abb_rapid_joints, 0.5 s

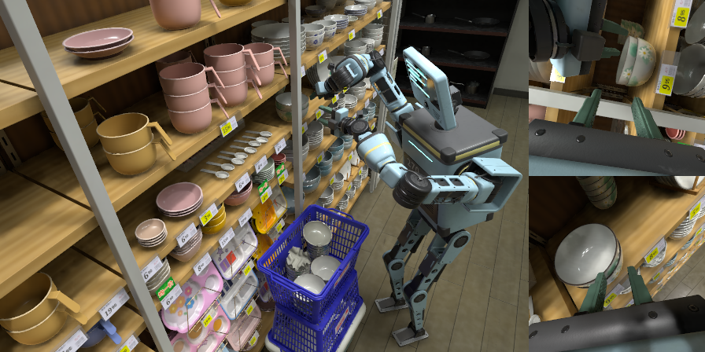R joints 165 29 -126 91 -86 113 116, 446 -335 1423, 26 -72 -64, -97 -20 -16, 34. L joints 116 11 -80 95 -139 25 -28, 470 -197 1406, 43 -90 1, 2 0 -100, 48. Torso joints 504. Camera 961 1104 2113, -14 -80 -59, -97 22 -7
T_ROB_R: MoveAbsJ [164.6,28.8,-126.1,90.9,-86.1,112.6,116.3], vmax, fine, tool0;
T_ROB_R: g_MoveTo 33.5;
T_ROB_L: MoveAbsJ [115.8,11.4,-79.8,95.4,-139.0,24.5,-28.4], vmax, fine, tool0;
T_ROB_L: g_MoveTo 48.0;
Set_torso [503.8];

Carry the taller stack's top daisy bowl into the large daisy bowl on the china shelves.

T_ROB_R: MoveAbsJ [169.4,32.8,-121.0,103.9,-82.3,112.0,118.0], vmax, fine, tool0;
T_ROB_L: MoveAbsJ [115.9,12.0,-79.9,95.7,-138.6,24.2,-28.7], vmax, fine, tool0;
